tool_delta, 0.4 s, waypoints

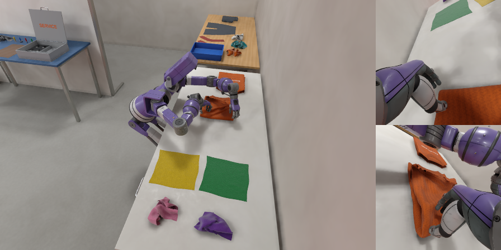R 157 1096 1438, 7 100 6, 77 -9 63, 42, tips 15 18 125, 21 75 126, 3 75 126, -12 76 122. L 375 1096 1392, -4 99 13, -29 -13 95, 41, tips 15 -19 124, 21 -75 125, 4 -75 125, -13 -75 121. Base. Camera 1956, 1 66 75, 100 -2 0

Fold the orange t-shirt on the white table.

R499488535499501496501t500500500i500500500m500500500r500500500 L502499537498500500501t500500500i500500500m500500500r500500500 B500500500
